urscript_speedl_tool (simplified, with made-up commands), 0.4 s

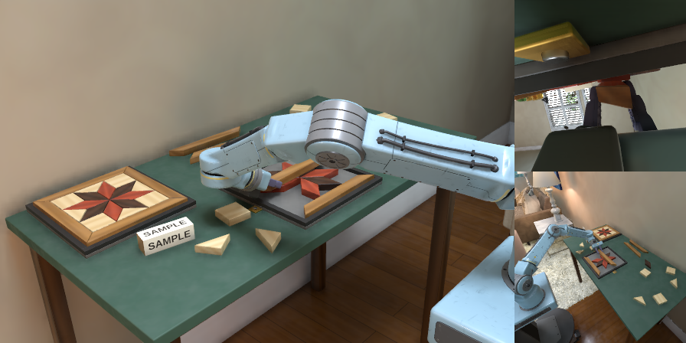R 16 618 1196, 60 53 60, -70 -1 71, 29. Base. Camera 659, -2 44 90, 100 4 0

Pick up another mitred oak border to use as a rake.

speedl(in_tool([-0.015, 0.000, -0.009, 0.01, 0.01, 0.01]), a=5)
rq_move(182)
set_base([0.000, 0.000, 0.000])
